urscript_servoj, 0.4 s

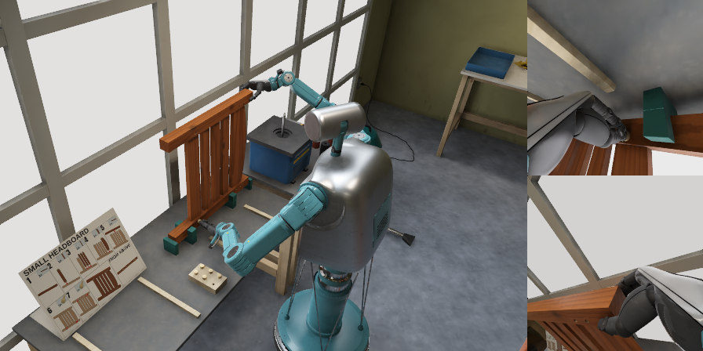R joints 91 50 -49 75 112 -56 44, 642 -216 542, 0 94 -34, 100 0 0, 38, tips 16 18 125, 21 71 125, 5 71 125. L joints 43 40 -72 90 -17 -23 -62, 598 167 71, 100 -4 0, 3 62 78, 0, tips 16 -39 125, 22 -49 125, 4 -49 124. Torso joints 241. Base. Camera -380 1364 1474, 40 -70 -59, -85 -53 6
servoj([1.5818, 0.8648, -0.8480, 1.3126, 1.9539, -0.9773, 0.7604]) # right
rq_move(153) # right
set_thumb([0.016, 0.018, 0.125]) # right
set_index([0.021, 0.071, 0.125]) # right
set_middle([0.005, 0.071, 0.125]) # right
servoj([0.7579, 0.6969, -1.2484, 1.5710, -0.3024, -0.3940, -1.0769]) # left
rq_move(255) # left
set_thumb([0.016, -0.039, 0.125]) # left
set_index([0.022, -0.049, 0.125]) # left
set_middle([0.004, -0.049, 0.124]) # left
set_torso([0.241])
set_base([0.000, 0.000, 0.0000])

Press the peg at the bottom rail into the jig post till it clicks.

servoj([1.5809, 0.8618, -0.8481, 1.3079, 1.9544, -0.9776, 0.7567]) # right
rq_move(192) # right
set_thumb([0.018, 0.056, 0.112]) # right
set_index([0.020, 0.046, 0.117]) # right
set_middle([0.005, 0.056, 0.119]) # right
servoj([0.7704, 0.6911, -1.2503, 1.5551, -0.2923, -0.3925, -1.0785]) # left
set_thumb([0.020, -0.076, 0.104]) # left
set_index([0.018, -0.024, 0.112]) # left
set_middle([0.005, -0.038, 0.118]) # left
set_base([0.000, 0.000, -0.0001])
